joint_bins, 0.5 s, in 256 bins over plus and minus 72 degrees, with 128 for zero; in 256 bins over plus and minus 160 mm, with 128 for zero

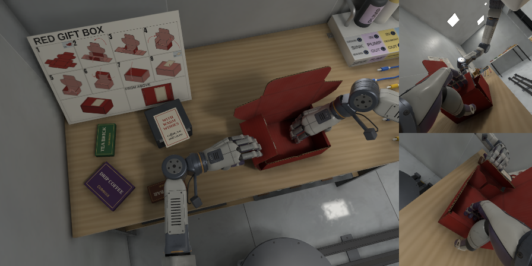R joints 54 36 -71 89 86 -63 -50, 509 -90 20, 1 -8 -100, -4 100 -8, 66, tips 15 6 125, 21 88 126, 4 88 125, -12 88 122, -27 90 109. L joints 13 31 -15 84 122 -77 -89, 467 135 82, 4 -79 -62, -4 62 -79, 56, tips 15 -11 125, 21 -82 125, 4 -82 125, -13 -83 121, -27 -85 109. Torso joints 677. Base. Camera 251 338 921, 36 -9 -93, -23 -97 0

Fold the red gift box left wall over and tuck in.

128 128 128 128 128 128 128 183 128 128 128 128 128 128 129 127 129 128 128 128 128 128 128 133 129 117 142 109 142 145 156 128 128 128 128 129 128 128 128 128 128 128 128 128 128 128 128 128 128 128
